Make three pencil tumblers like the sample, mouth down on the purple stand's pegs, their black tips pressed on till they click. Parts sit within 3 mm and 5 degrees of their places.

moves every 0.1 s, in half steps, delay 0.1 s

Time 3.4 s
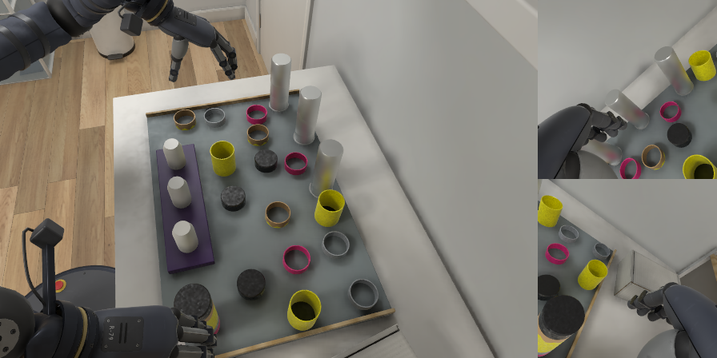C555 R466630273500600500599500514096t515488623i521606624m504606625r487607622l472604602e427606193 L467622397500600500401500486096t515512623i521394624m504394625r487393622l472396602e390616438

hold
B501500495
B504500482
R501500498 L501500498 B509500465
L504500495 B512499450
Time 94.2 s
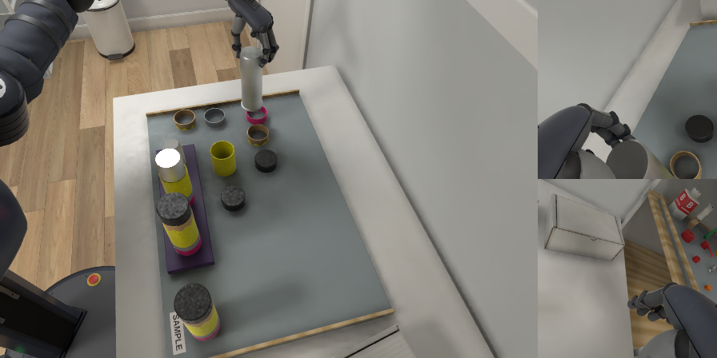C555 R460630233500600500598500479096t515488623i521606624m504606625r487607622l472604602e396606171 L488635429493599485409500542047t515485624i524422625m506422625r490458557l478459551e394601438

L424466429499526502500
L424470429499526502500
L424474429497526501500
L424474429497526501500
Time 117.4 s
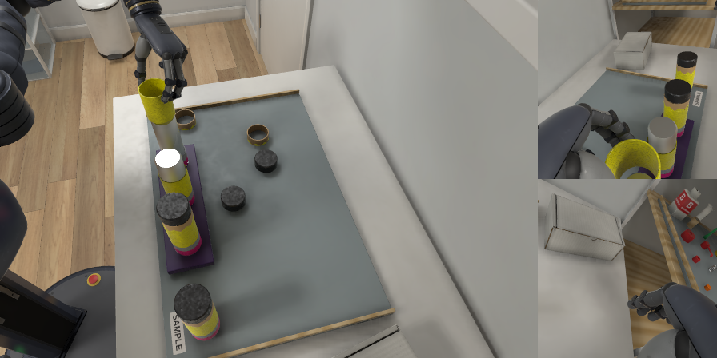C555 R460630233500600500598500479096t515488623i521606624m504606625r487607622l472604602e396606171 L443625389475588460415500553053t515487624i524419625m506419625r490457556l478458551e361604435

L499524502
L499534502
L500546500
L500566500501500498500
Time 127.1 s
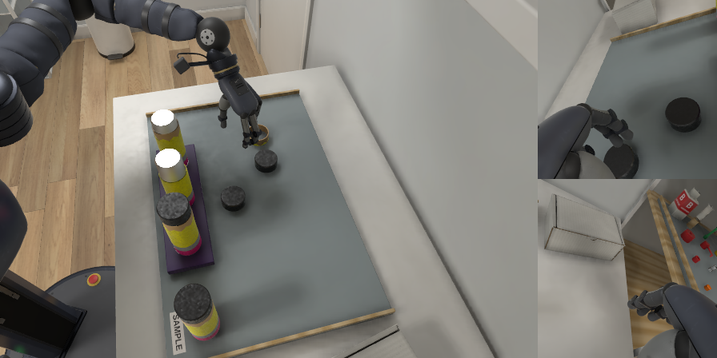C555 R460630233500600500598500479096t515488623i521606624m504606625r487607622l472604602e396606171 L484665395490599490428499570068t515495624i524412625m507412625r490459565l478461559e395606438

L576552488514520485500
L553540491509512489500
L529526495504506493500
L513512498503502495500
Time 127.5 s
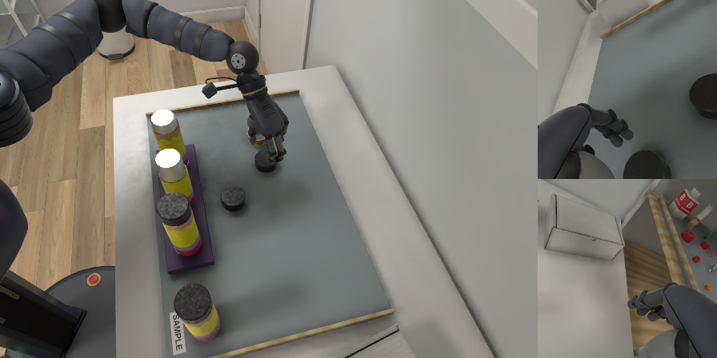C555 R460631233500600500598500479096t515488623i521606624m504606625r487607622l472604602e396606171 L499675393498600500438499578068t515495624i524412625m507412625r490459565l479461559e412610435

hold
hold
hold
L500508500
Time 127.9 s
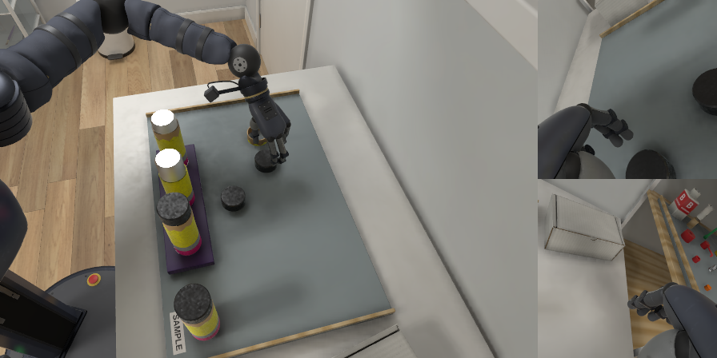C555 R460630233500600500598500479096t515488623i521606624m504606625r487607622l472604602e396606171 L500676392500600501438500579068t515495624i524412625m507412625r490459565l479461559e413611434

L499520502
L499532502
L500538500t500495500i500504500m500504500
L501532498t500494500i500510500m500505500
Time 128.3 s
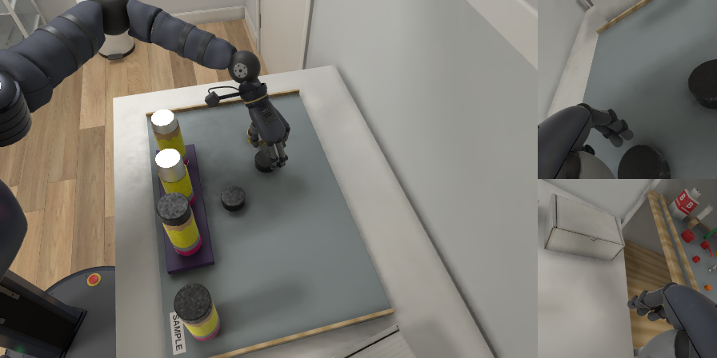C555 R460630233500600500598500479096t515488623i521606624m504606625r487607622l472604602e396606171 L500681393500600501438499579068t515495624i524412625m507412625r490459565l479461559e414611434

L501522498t500494500i500505500m500505500
L500510500t499495500i500505500m500505500
Lt499500500i500501500m500505500
L499500502t500498500m500501500
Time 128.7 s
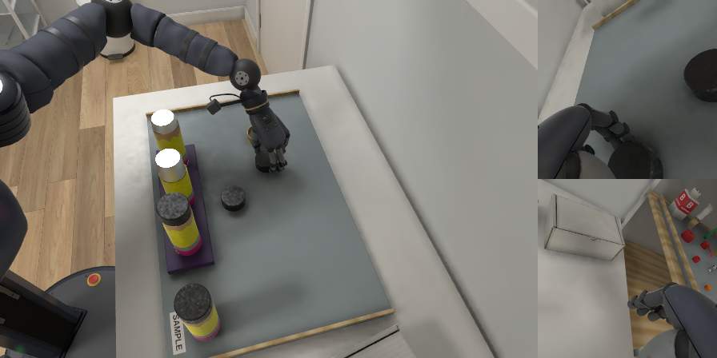C555 R460630233500600500598500479096t515488623i521606624m504606625r487607622l472604602e396606171 L500685392500600500438500579055t515489624i524419626m507418625r490459565l479461559e415613433

Lt501492500i500503500m500501500r500500499l500500499
Lt501487499i500505499m499503499r500500497l501500497
Lt501487499i499506499m499505499
L500498500t501487499i499508499m500507499r500500497l501499497
L500486500500502500500t501487499r500500497l501499497
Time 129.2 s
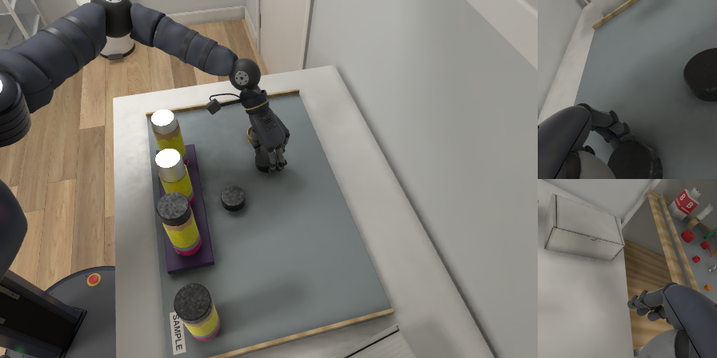C555 R460630233500600500598500479096t515488623i521606624m504606625r487607622l472604602e396606171 L500685393500600501438500579053t515487624i524419625m506418625r490459563l479461557e415613433

L496468500
L485442498500504500500r500500497l500500498
L472418496498508499500
L455408496500512500500r500499497l500500498
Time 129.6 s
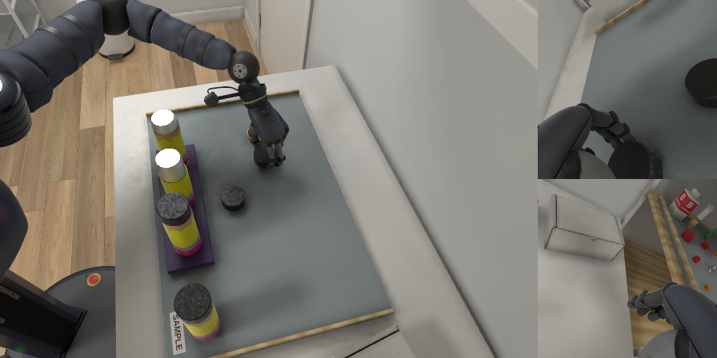C555 R460631233500600500598500479096t515488623i521606624m504606625r487607622l472604602e396606171 L499678393500600501440500580053t515487624i524420625m506419625r490459560l479460554e413611434

L442408495499512502500
L433412494499514502500
L429416493499514502500r499499499l500499499
L424420493499514502500e444496510
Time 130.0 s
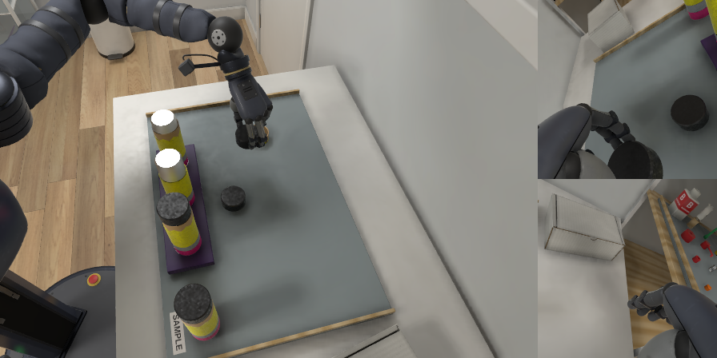C555 R460630233500600500598500479096t515488623i521606624m504606625r487607622l472604602e396606171 L487658392500600500447500585053t515487624i524420625m506419625r490459557l479460552e401607438

L420424493499516502500e443504509
L417428493499516502500
L414434494499514502500r500499499l500499499
L408442492499514502500
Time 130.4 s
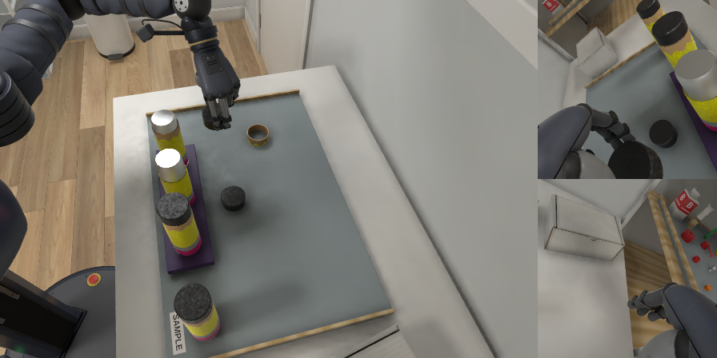C555 R460630233500600500598500479096t515488623i521606624m504606625r487607622l472604602e396606171 L469641390500600500457500590053t515487624i524420625m506419625r490458556l478459551e388606439

L405452490499514502500
L413476493499512502500
L426502494499510502500e439512492
L455520496
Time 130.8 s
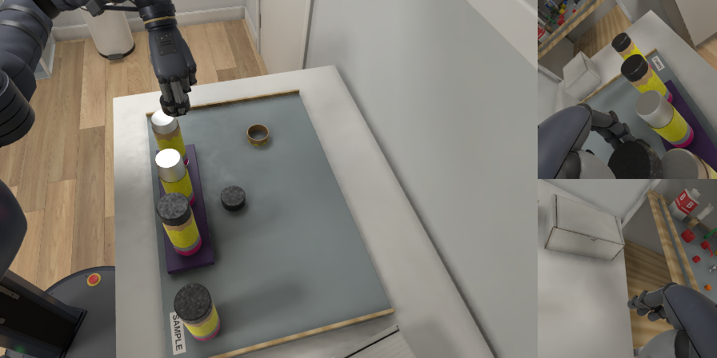C555 R460630233500600500598500479096t515488623i521606624m504606625r487607622l472604602e396606171 L449632389500600500466500594053t515487624i524420625m506419625r490457556l478458551e374607438

L482528498499504502500
L496520500
hold
hold
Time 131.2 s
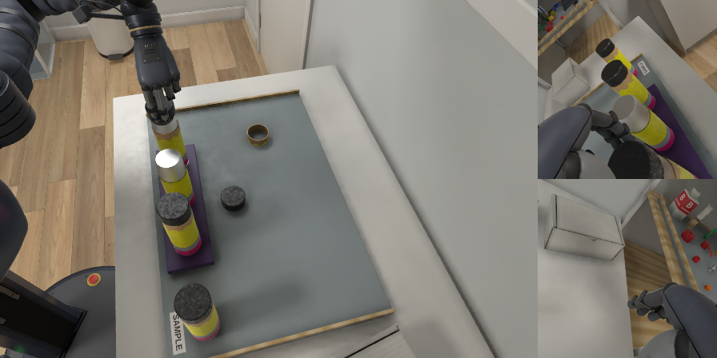C555 R460630233500600500598500479096t515488623i521606624m504606625r487607622l472604602e396606171 L443636388500600500469500595053t515487624i524420625m506419625r490457556l478458551e367608437

hold
L498506499503500499500
L498514499506500499500
L498522499504500498500
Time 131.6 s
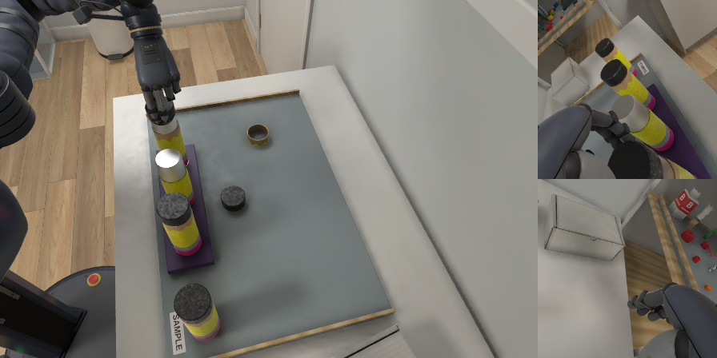C555 R460630233500600500598500479096t515488623i521606624m504606625r487607622l472604602e396606171 L443637388500600500469500595053t515487624i524420625m506419625r490457556l478458551e367608437

L500526500
L500526500
L500522500
L500512500
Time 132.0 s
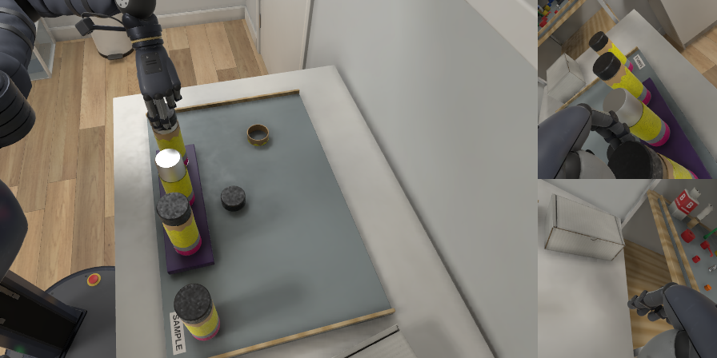C555 R460630233500600500598500479096t515488623i521606624m504606625r487607622l472604602e396606171 L443642388501600502469498595053t515487624i524420625m506419625r490457556l478458551e365608437

hold
hold
L500502500t501481497i499510499m500509498r500500501l500500501
L500506500t503464491i499519497m499517496r500500502
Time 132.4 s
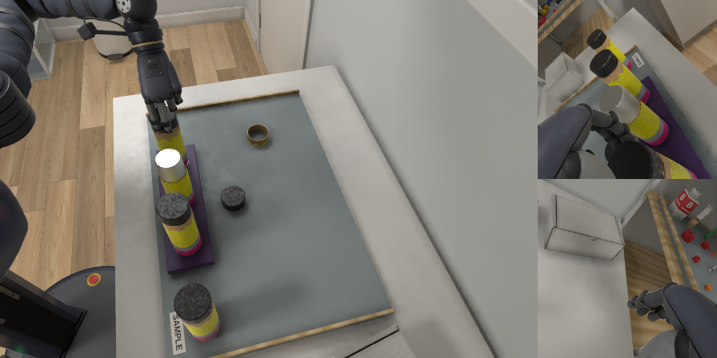C555 R460630233500600500598500479096t515488623i521606624m504606625r487607622l472604602e396606171 L443644388501600502469498595053t515487624i524420625m506419625r490457556l478458551e365608437

L500512500t505448480i498528494m499526492l501500501
L500516500t505447479i497529493m499526491r499500500
L500522500t506446478i497529493m499527491r500500499
L500526500l500500499
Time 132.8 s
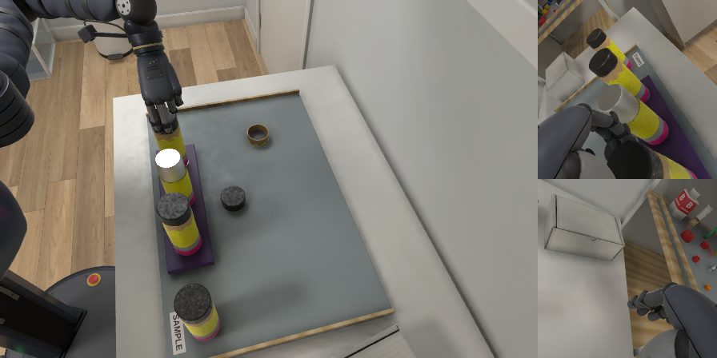C555 R459630233500600500598500479096t515488623i521606624m504606625r487607622l472604602e396606171 L443645388502600502469499595050t515486624i524421625m506420625r489457557l478458552e364608436

L502524501t506446477
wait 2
L501516503t504457487i498522496m500520495
L501510503t501484498i499507499m500507499
L503506502t500501500i500499500m500499500
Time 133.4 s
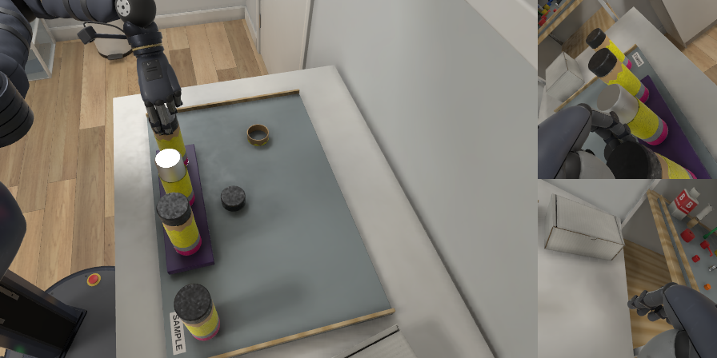C555 R459631232500600500598500479096t515488623i521606624m504606625r487607622l472604602e396606171 L442645388502600502469499595050t515487624i524422625m505421624r490457556l478458551e364608436

L501502503t500502500i500498500m500498500
L501500503t500502500i500497500m500497500
L500496500t500503500i500496500m500497500
Lt500510499i500489500m500489500r500501502l500501504
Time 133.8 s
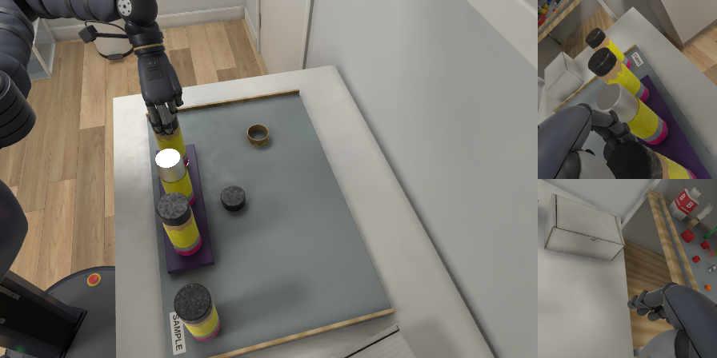C555 R460630233500600500598500479096t515488623i521606624m504606625r487607622l472604602e396606171 L443645388501600502469499595056t515490624i524419625m505418624r490457556l478458551e364608436

L500496500t500506500i500492500m501491501r500502506l500501503
L500486500t500502500i500498500m501496501r500500505l501502506
L503474502m501502500r500500502l501501503
L520466510499500502500t500498500m500503500r500500502l500500503
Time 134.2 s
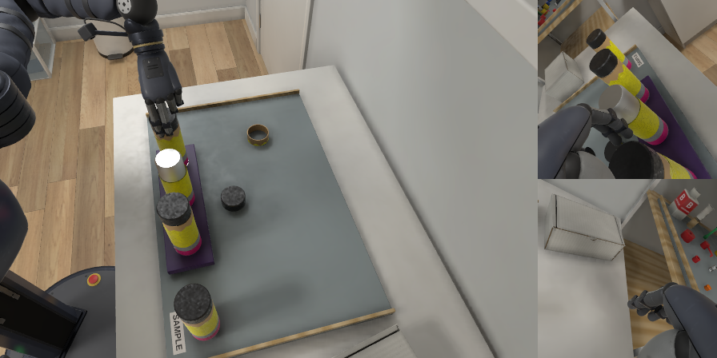C555 R460630233500600500598500479096t515488623i521606624m504606625r487607622l472604602e396606171 L443643388501600502469498595072t515497624i524410625m506409625r490459561l478460555e365608437

L538466519500500504500r500500502l500500502
L561486531499500506500r500500502
L578512541499500506500r500500502
L583532545499500506500l501500501
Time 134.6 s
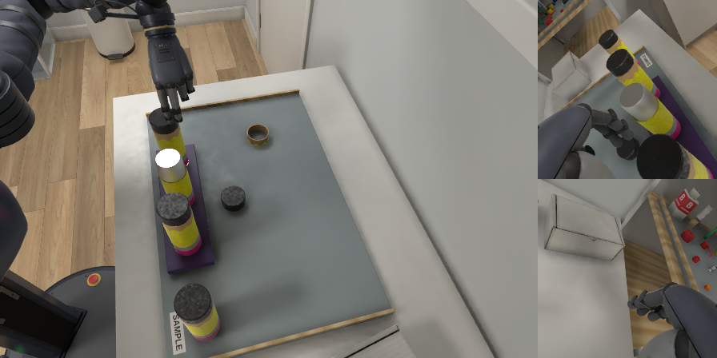C555 R460630233500600500598500479096t515488623i521606624m504606625r487607622l472604602e396606171 L451637392498600501469498595068t515495624i524412625m506411625r490458563l478460558e374607438

L581544544496500507500
L578552541496500507500r500501501
L576556540499500506500
L573560538499500506500r500501501
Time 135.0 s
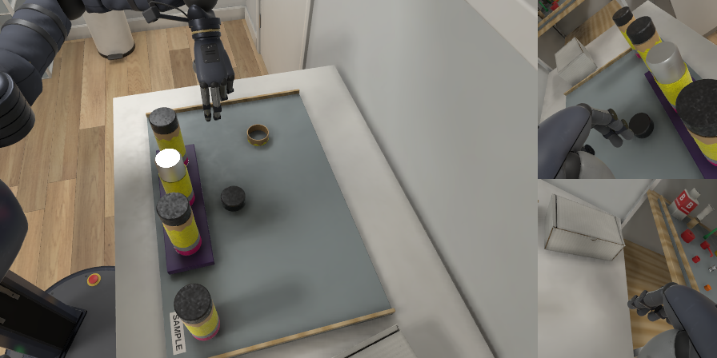C555 R460630233500600500598500479096t515488623i521606624m504606625r487607622l472604602e396606171 L469646402492600498469500595068t515495624i524412625m506412625r490459565l479461559e391606439

L571562537499500506500
L569566536499498506500
L563570535499498506500
L555570529498500503500e569512477
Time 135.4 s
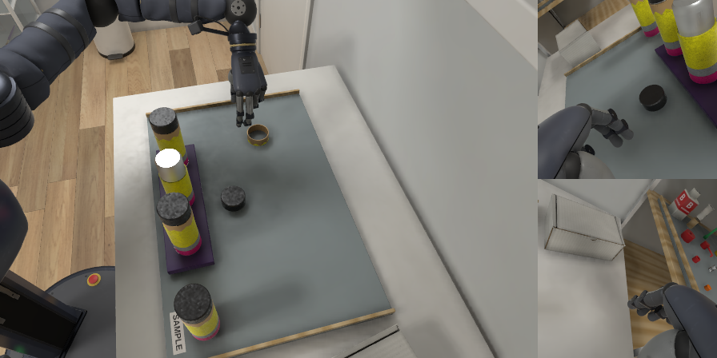C555 R460630233500600500598500479096t515488623i521606624m504606625r487607622l472604602e396606171 L484660410487599496469500595068t515495624i524412625m506412625r490460566l479461559e409609436

L545564523499500502500e562510475
L528548515502500501500
L512532507502500501500
L503516502
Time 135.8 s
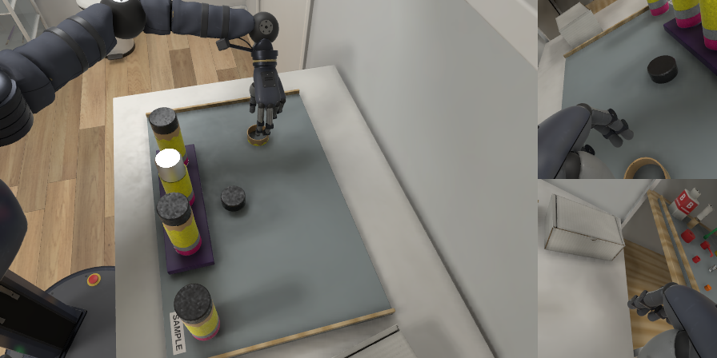C555 R460631233500600500598500479096t515488623i521606624m504606625r487607622l472604602e396606171 L494674415484598495469500595068t515495624i524412625m506412625r490460566l479461559e422612430

hold
hold
hold
L500508500
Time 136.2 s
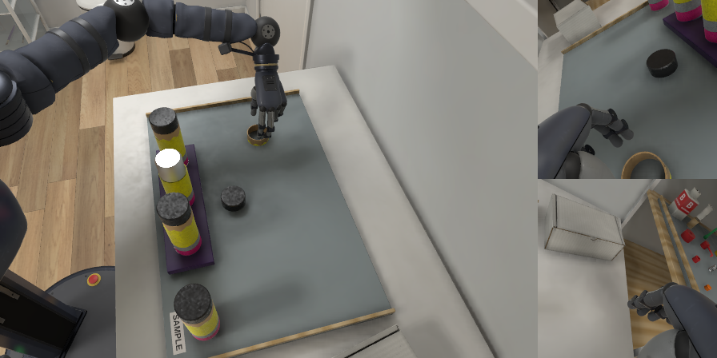C555 R460630233500600500598500479096t515488623i521606624m504606625r487607622l472604602e396606171 L495676415483598495469500595068t515495624i524412625m506412625r490460566l479461559e423612430

L500518500
L498532499
L500538500t500495500i500504500m500504500
L500534500t500494500i500505500m500510500
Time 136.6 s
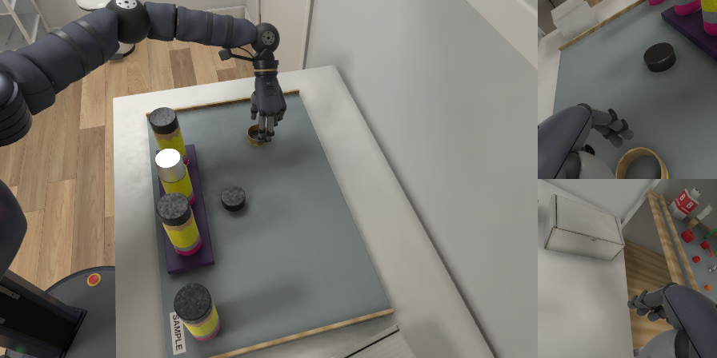C555 R460630233500600500598500479096t515488623i521606624m504606625r487607622l472604602e396606171 L494681415483598495469500595068t515495624i524412625m506412625r490460566l479461559e424613429

L500522500t500494500i500505500m500505500
L499510502t500495500i500505500m500505500
L500502500t499500500i500501500m500501500
Lt500496500i499502500m500503499r500500499
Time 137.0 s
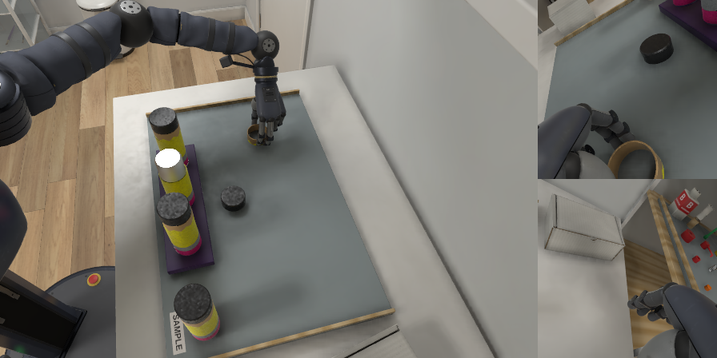C555 R460630233500600500598500479096t515488623i521606624m504606625r487607622l472604602e396606171 L494685416484599495469500595056t515489624i524418625m506419625r490460566l479461559e425615429

Lt500490500i499504500m500505499r500500497l500500498
Lt501486499i499505500m500506499
Lm500506499r500500497l501500497
L498498499t501487499i500507500m500509499r500500497
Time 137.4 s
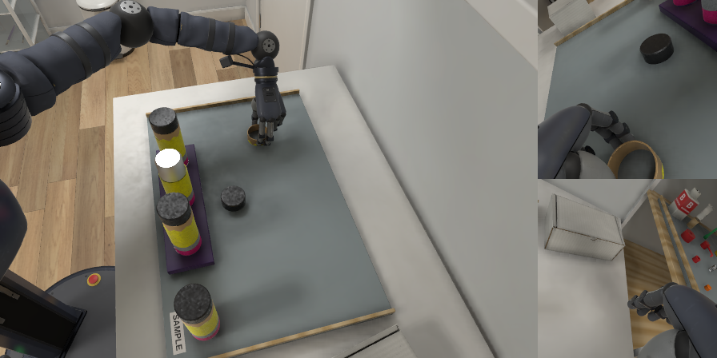C555 R460630233500600500598500479096t515488623i521606624m504606625r487607622l472604602e396606171 L495685415484599495469499595053t515488624i523419626m506419625r490460563l479460557e425615429

L498488499t500487499r500500497l501500498
L496472495i500507499r500500497l500500498
L486450482500502500500r500500497l500500498
L472432469500504500500
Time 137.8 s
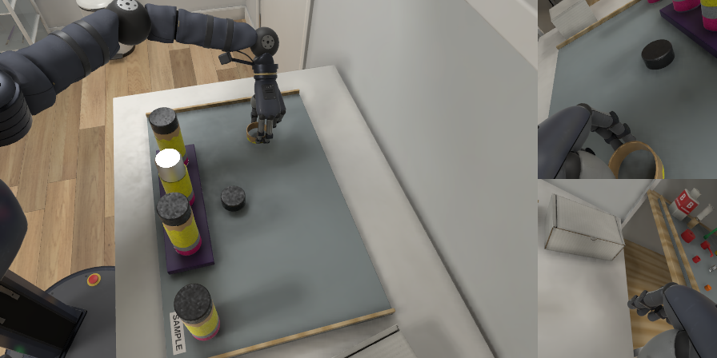C555 R460631233500600500598500479096t515488623i521606624m504606625r487607622l472604602e396606171 L494681414484599495469499595053t515488624i524420626m506420625r490460560l479460554e424614429

L462422455500506500500i499505499m500507498r500499498l500499498
L458422446499506502500
L454426441499506502500
L453428440500506500500r499499499l500499499
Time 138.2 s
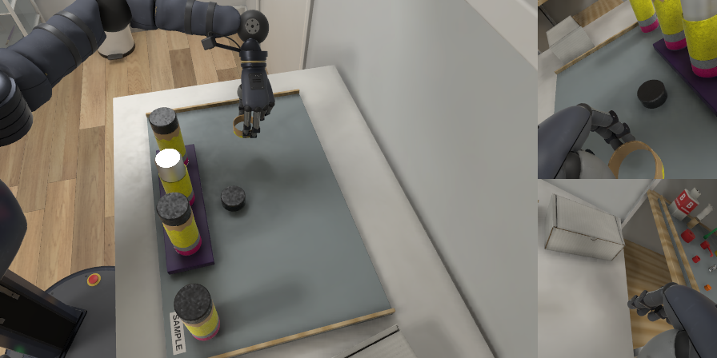C555 R460630233500600500598500479096t515488623i521606624m504606625r487607622l472604602e396606171 L485664404483599496473499596053t515488624i524420625m506420625r491459558l479459552e414610434

L451430439498506499500
L449432438497506501500
L449434435499506502500m500507499r500499499
L448438432499506502500
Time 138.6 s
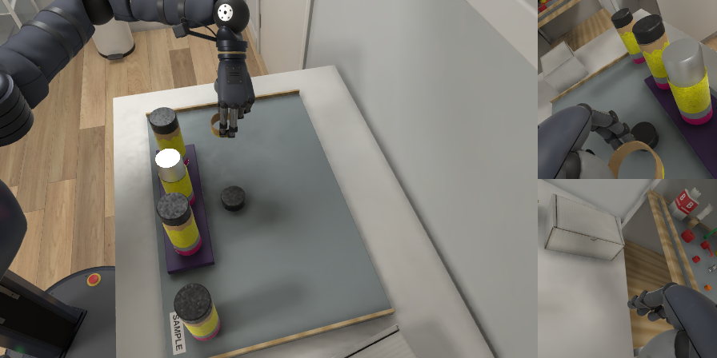C555 R460630233500600500598500479096t515488623i521606624m504606625r487607622l472604602e396606171 L474649390484599497478500597053t515488624i524420625m506420625r490459557l478459552e405607437

L448440432499506502500
L446444431499506502500
L443450429499506502500
L441458428499506502500
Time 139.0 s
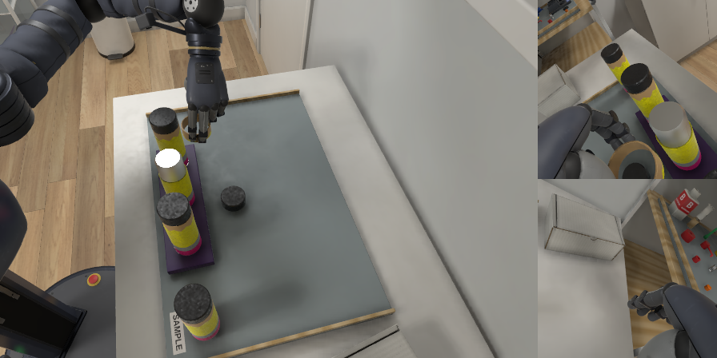C555 R460630233500600500598500479096t515488623i521606624m504606625r487607622l472604602e396606171 L462636375483599498482499598053t515488624i524420625m506420625r490458556l478459551e402606437

L448480432
L456502442497504501500
L472518466
L489524488
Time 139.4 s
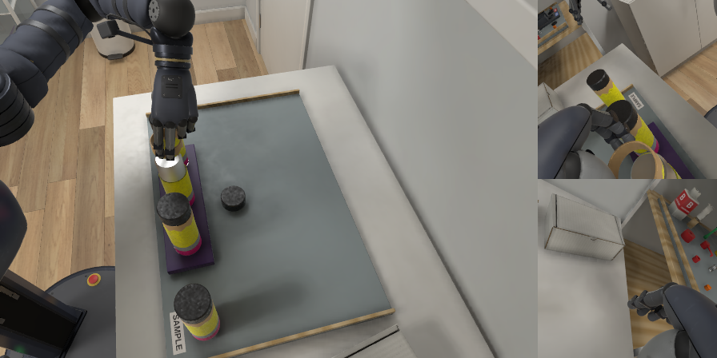C555 R460630233500600500598500479096t515488623i521606624m504606625r487607622l472604602e396606171 L451633361483599498486500599053t515488624i524420625m506420625r490458556l478459551e403606437

L499518497500500500500
hold
L500500500
hold
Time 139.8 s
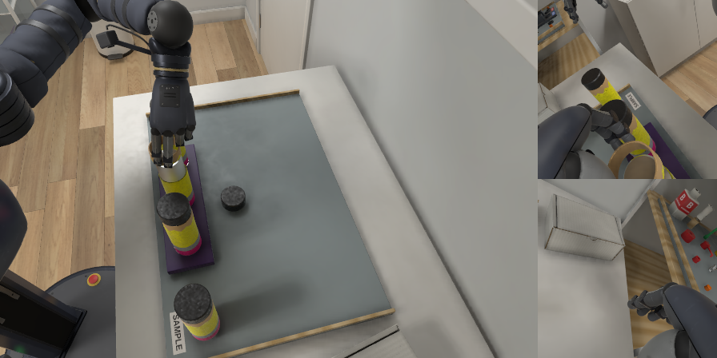C555 R460630233500600500598500479096t515488623i521606624m504606625r487607622l472604602e396606171 L451636360483598498486500599053t515488624i524420625m506420625r490458556l478459551e402606437

L500500500
L500506500502500497500
L501512498503500495500
L499520497503500495500
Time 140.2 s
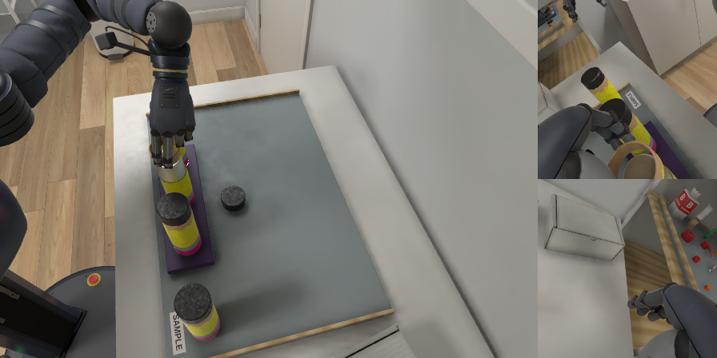C555 R460630233500600500598500479096t515488623i521606624m504606625r487607622l472604602e396606171 L451637360484599499486499599053t515488624i524420625m506420625r490458556l478459551e401606437

L498530499
L499544502
L501552503
L500544500
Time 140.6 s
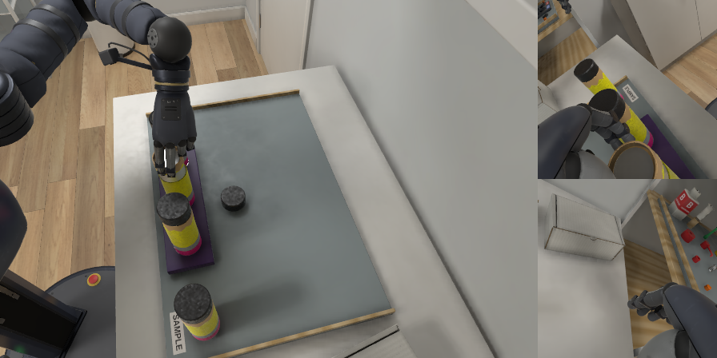C555 R460630233500600500598500479096t515488623i521606624m504606625r487607622l472604602e396606171 L451645360486599500486498599053t515488624i524420625m506420625r490458556l478459551e400606438

L498532499
L498516499
hold
hold
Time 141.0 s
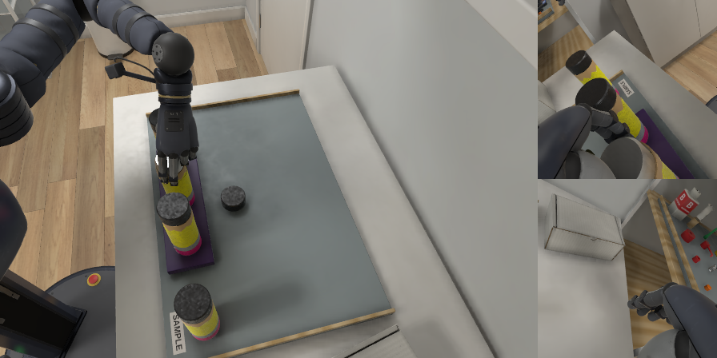C555 R460630233500600500598500479096t515488623i521606624m504606625r487607622l472604602e396606171 L450651360486599500486498599053t515488624i524420625m506420625r490458556l478459551e399606438

L502500501t501489499i500504500m500506499r500499500
Lt500496500i500501500m500502500
Lt500501500i500499500m500499500r500501500
L500498500t500502500i500498500m500498500r500501500
L503494499t500503500i500497500m500497500
L512492500501502498500t500504500i500496500m500496500
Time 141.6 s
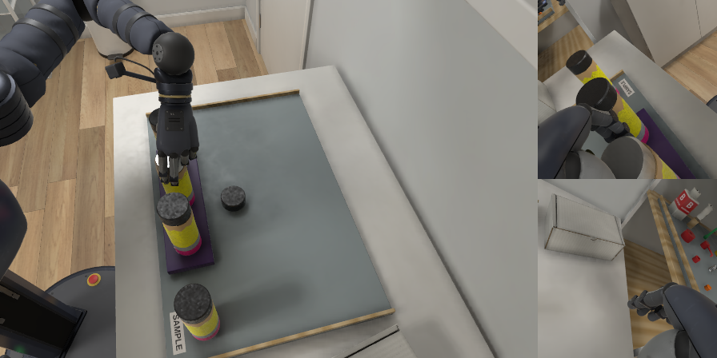C555 R460630233500600500598500479096t515488623i521606624m504606625r487607622l472604602e396606171 L451650360486599500486498599057t515490625i524418625m506418625r490458556l478459551e399606438

L531510503499508497500t500505500i500494500m500494500r500500503l500501501
L549534505499514494500t500503500r500501504l501502506
L561550508500520493500r500501507
L567558509499524490500l500501503
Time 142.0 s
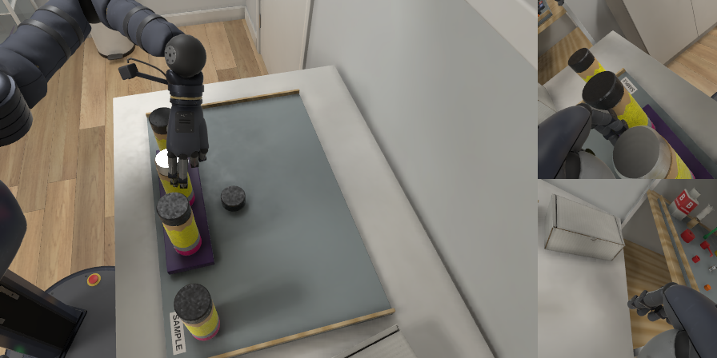C555 R460630233500600500598500479096t515488623i521606624m504606625r487607622l472604602e396606171 L457653361488599500491499600067t515495625i524412625m506412625r490459559l478460554e405607437

L567562506499526490500r500500504l500500502
L564562507500526488500l500500502
L557558507499522490500r500500502
L548552506498518492500
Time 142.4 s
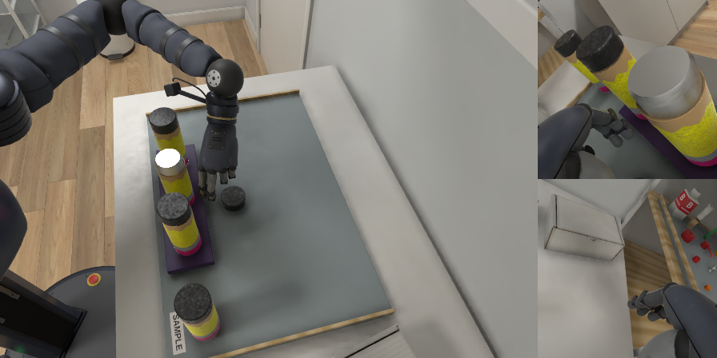C555 R460630233500600500598500479096t515488623i521606624m504606625r487607622l472604602e396606171 L472667363496600501511499599068t515495625i524412625m506412625r490459565l479461558e418611432

L533538504499512494500l500500501
L517524503499506497500
L506510501499502497500
hold
